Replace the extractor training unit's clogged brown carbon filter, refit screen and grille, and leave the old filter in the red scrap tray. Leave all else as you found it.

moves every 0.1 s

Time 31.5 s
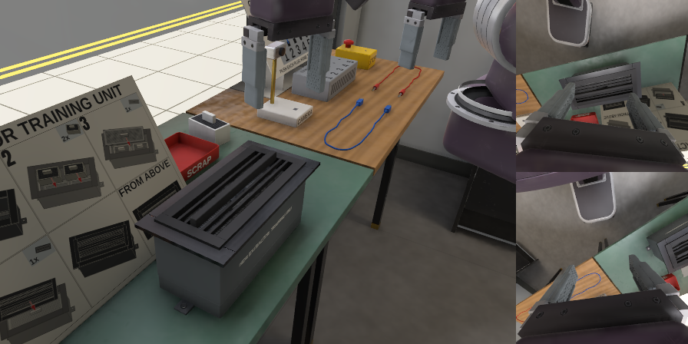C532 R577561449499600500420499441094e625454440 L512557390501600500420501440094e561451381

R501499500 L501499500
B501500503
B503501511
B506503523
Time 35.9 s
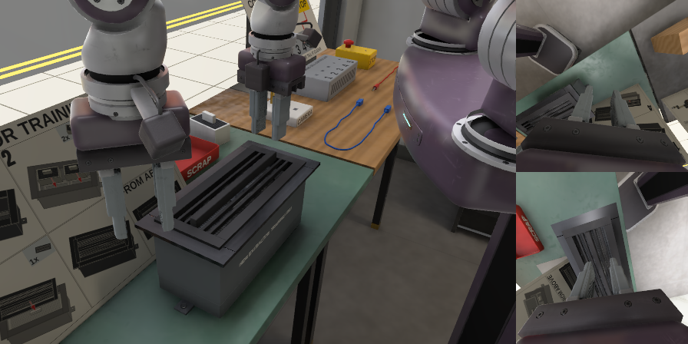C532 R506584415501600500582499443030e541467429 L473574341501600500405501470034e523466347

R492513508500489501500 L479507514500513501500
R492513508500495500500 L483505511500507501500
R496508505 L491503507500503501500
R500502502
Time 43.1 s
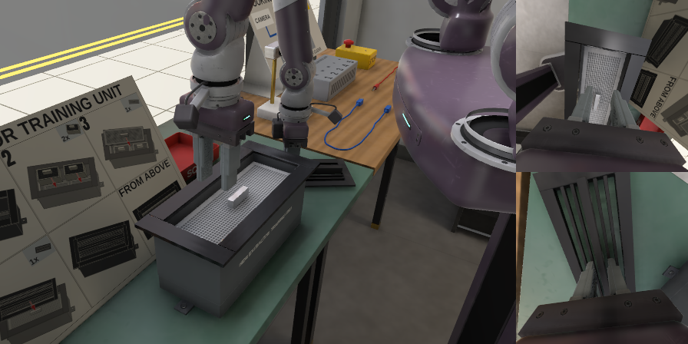C532 R523634470500600500508500400024e519507471 L490594393500600500413500550034e521475377

L520523529
L519527526
L514527520
L508523511501499500500
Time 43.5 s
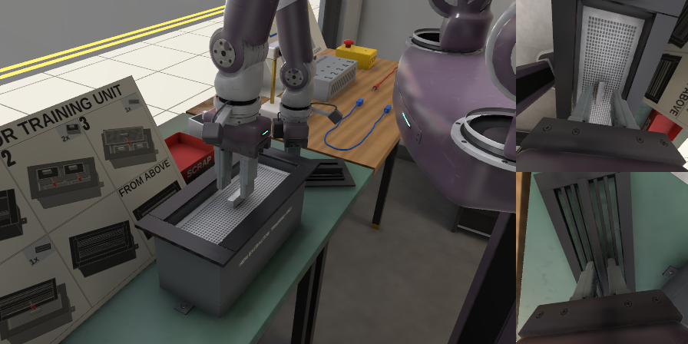C532 R523634470500600500508500400024e519507471 L496606404500600499413500550034e520482387

L504517503
L501508499
L501502499
hold
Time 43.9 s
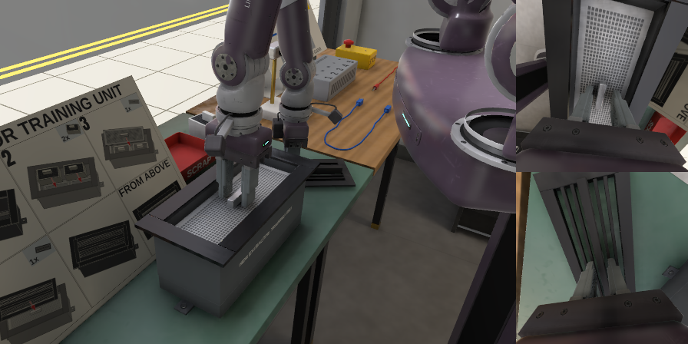C532 R523634470500600500508500400024e519507471 L497609404500600500413500549034e518486389

L501499499500500500466
L501499499
hold
hold
hold
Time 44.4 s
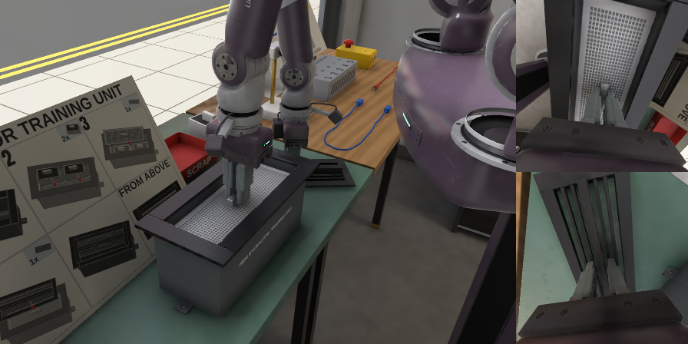C532 R523634470500600500508500400024e519507471 L497609404500600500413500549011e518486389

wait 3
R500499499
hold
R500499499
hold
hold
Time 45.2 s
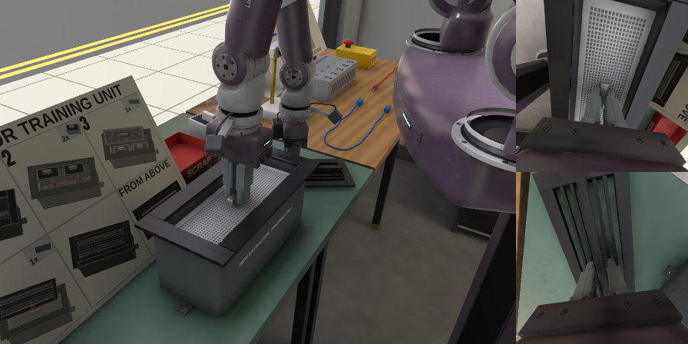C532 R523634470500600500508500400024e519507471 L497609404500600500413501549011e518486389

R500487499500500500510 L500488500
R500474498500499500500 L500475500
R497461492500494500500 L500463499
R495454483500489500500 L498457495
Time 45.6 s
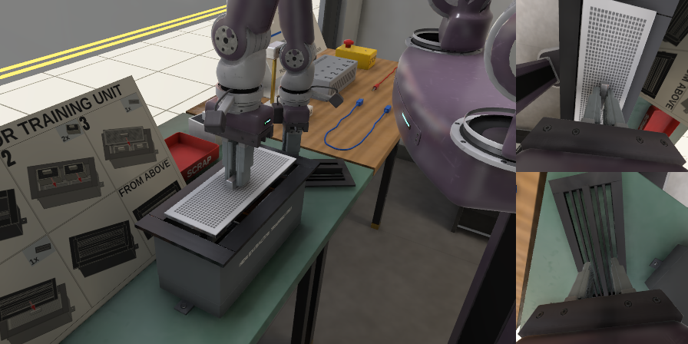C532 R522624469500600500511500401034e521497469 L497600404500600500413500549011e522479386

R491452475500485500500 L491460481
R487455469500482500500 L483467467
R485460463500480499500 L477480456
R484465460500480499500 L474492451
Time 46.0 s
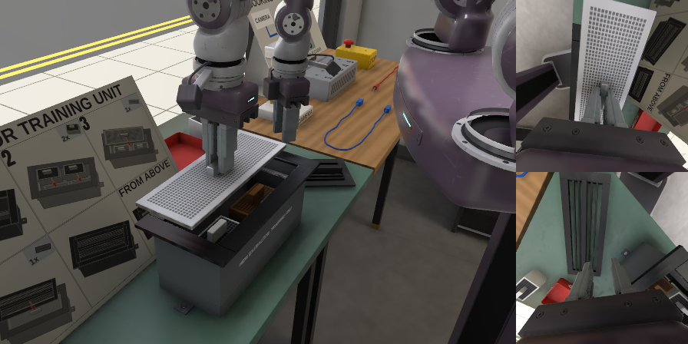C532 R516603454500600500539500408034e528479454 L489586390500600501413500549011e524470375

R483471456500480500500 L472498449
R481477453499480500500 L472499449
R480483450499480499500 L473499449
R479488449499480500500 L474499449
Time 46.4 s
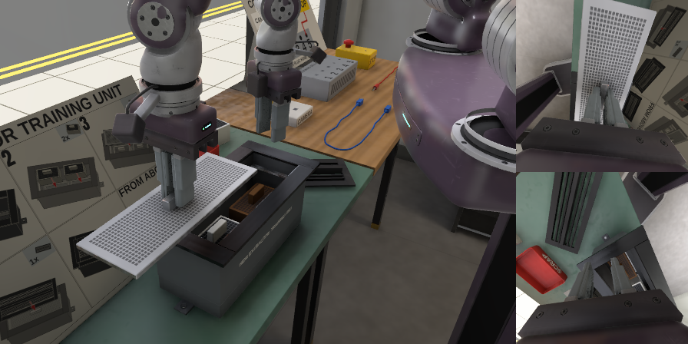C532 R508594434500600501564501423034e532472439 L476587368501600501413500549011e518472363

R479491448499480500500 L473499448
R479493448499480500500 L473499449
R480494449499482500500 L474499451
R481495453499484500500 L475500454
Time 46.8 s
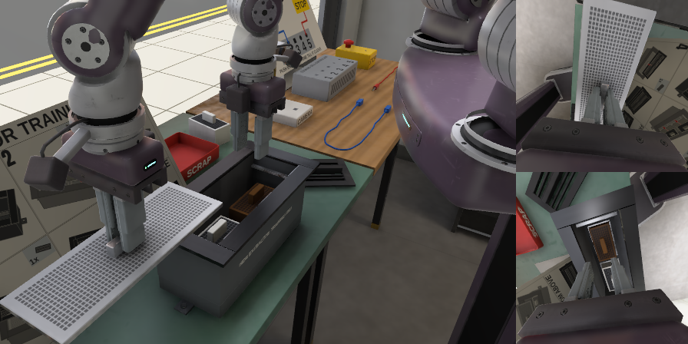C532 R500592414500600501581501441034e533474427 L466587350501600501413500549011e513477351

R486496463499490500500 L481504464
R490497475499495500500 L488506476
R496498488 L495504489
L499500498499500501500
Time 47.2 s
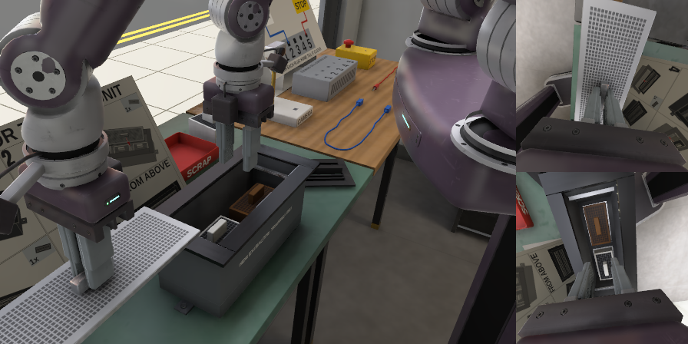C532 R495591403501600501586500450034e532477421 L460589338500600501413500549011e509481345

hold
hold
hold
hold
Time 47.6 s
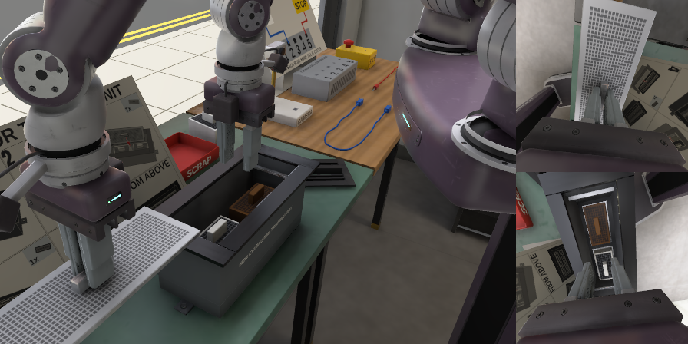C532 R495590403500600501587500450034e532477421 L460589338500600500413500549011e509481345

hold
hold
R501499502 L502498502
L502498502
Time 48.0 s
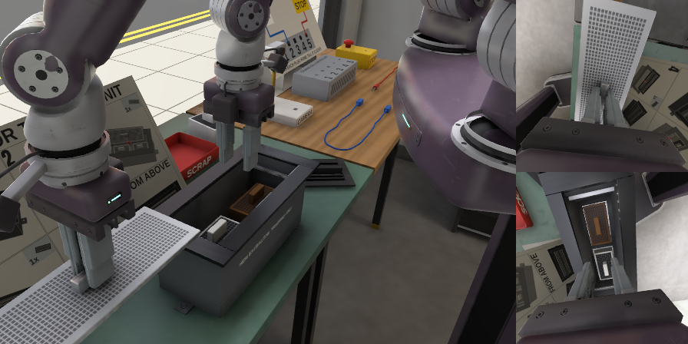C532 R495591403500600501587500450034e532477421 L460589338500600500413500549011e509481345

R502499502
L501498501
hold
R501500502
R505504507
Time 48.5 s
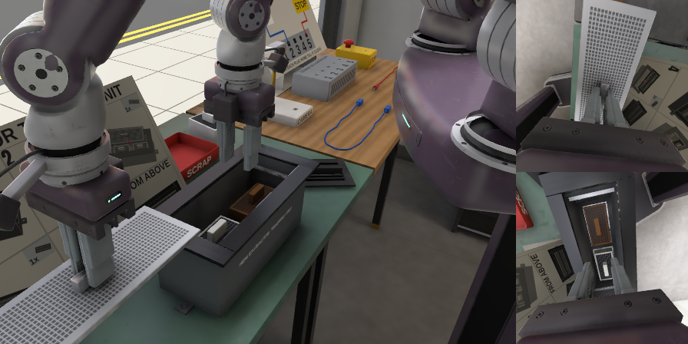C532 R495591403500600501587500450034e532477421 L460589339500600500413500549011e509481345

R510510514
R514517522
R517523528
R516531525499501501500
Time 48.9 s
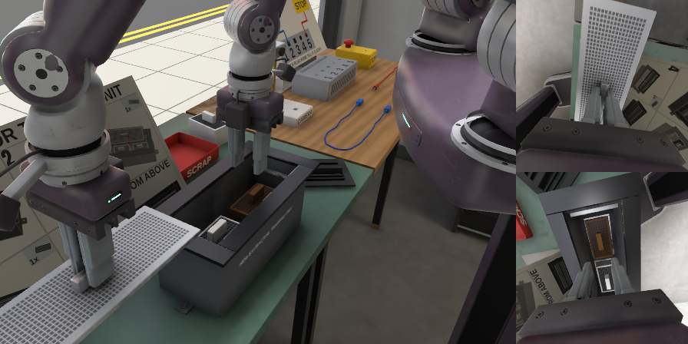C532 R500598411500600500587500450034e530479424 L460589339500600500413500549011e509481345

R512536518
R507533509500500500500
R503527503
R502520501
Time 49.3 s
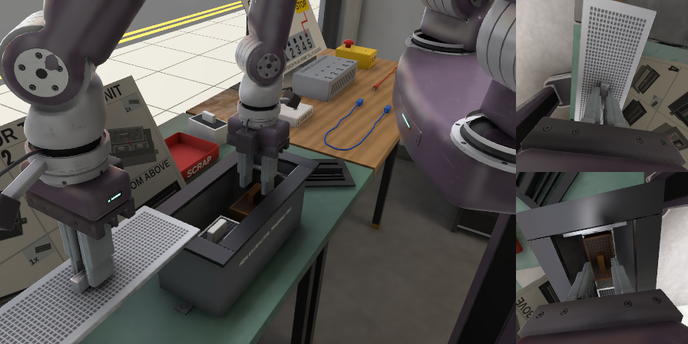C532 R503612416500600500586500449034e524489424 L460589339500600500413500549011e509481345

R502513501
R501506501
hold
hold
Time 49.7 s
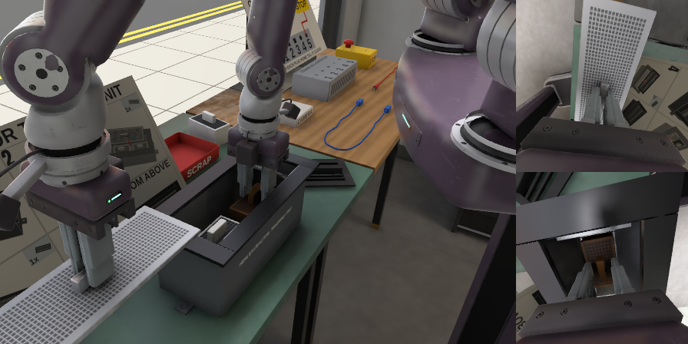C532 R503616416500600500586500449034e522492423 L460589339500600500413500549011e509481345

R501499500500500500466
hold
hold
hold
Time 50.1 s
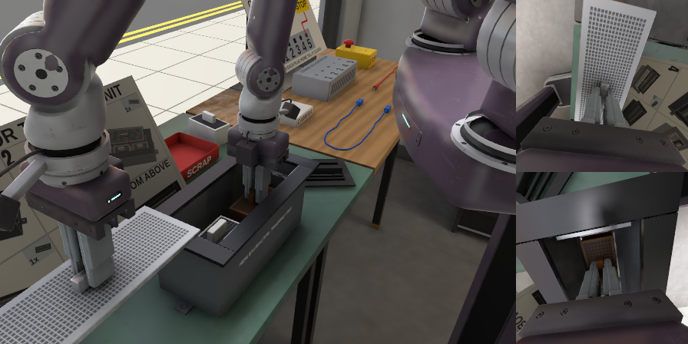C532 R503616416500600500586500449011e522492423 L460589339500600500413500549011e509481345

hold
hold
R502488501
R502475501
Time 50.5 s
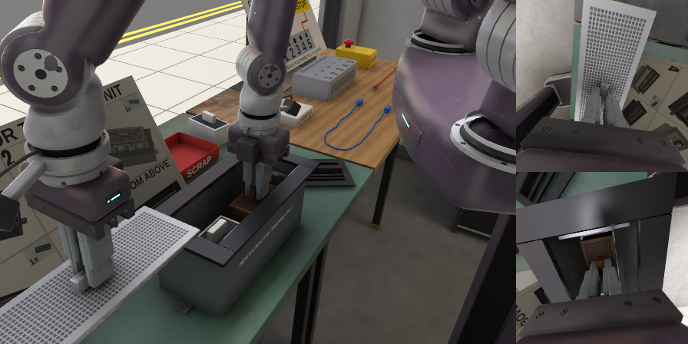C532 R503613416500600500586500450012e523491424 L460589339500600500413500549011e509481345

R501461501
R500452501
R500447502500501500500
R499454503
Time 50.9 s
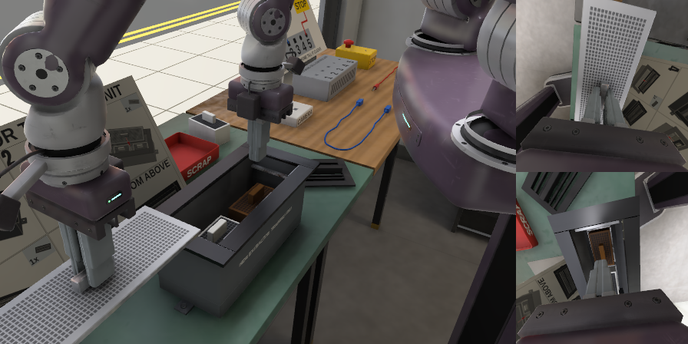C532 R503593416499600500586501449000e532475427 L460589339500600500413500549011e509481345

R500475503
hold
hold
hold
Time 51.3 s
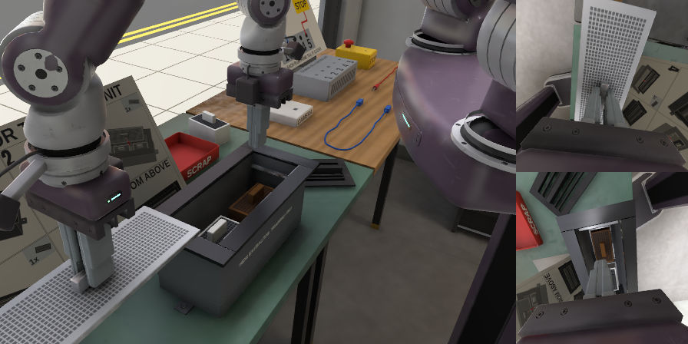C532 R502589417500600500586500449000e535471429 L460589339500600500413500549011e509481345

hold
R502510500500500500534
R502522499
R502535499
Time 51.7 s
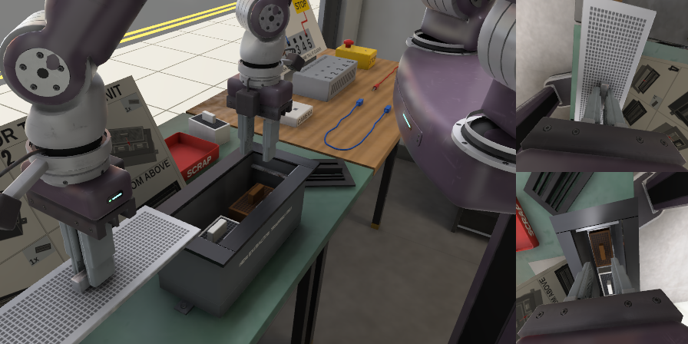C532 R503596416500600500586500449034e532475428 L460589339500600500413500549011e509481345

R502543499500499501500
R502542500
R502535500
R502525501
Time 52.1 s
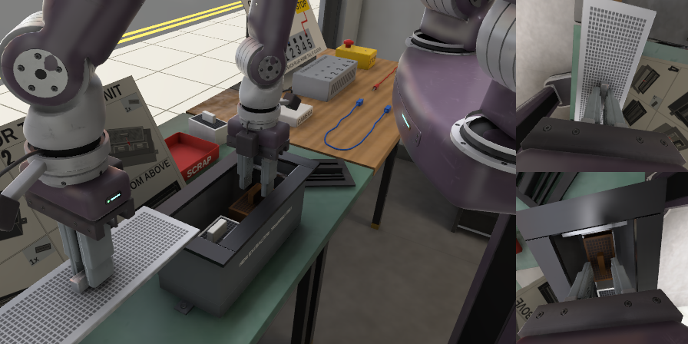C532 R503613416500600500586500449034e524488424 L460589339500600500413500549011e509481345

R502516501
R501507501
hold
hold
R501499500500500500466
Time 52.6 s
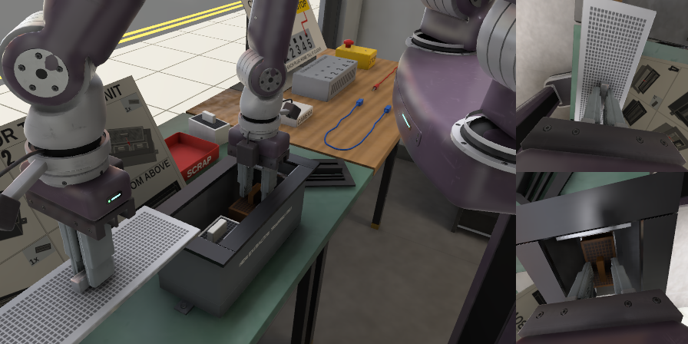C532 R503616416500600500586500449034e523492423 L460589339500600500413500549011e509481345

hold
hold
hold
hold
hold
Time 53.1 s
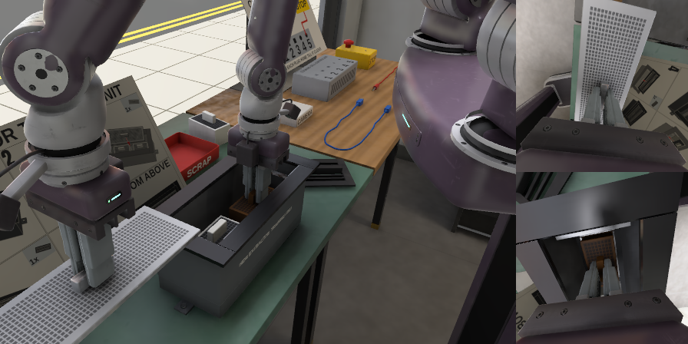C532 R503616416500600500586500449012e523492423 L460589339500600500413500549011e509481345

R501488501
R501475501
R501461501
R501451501
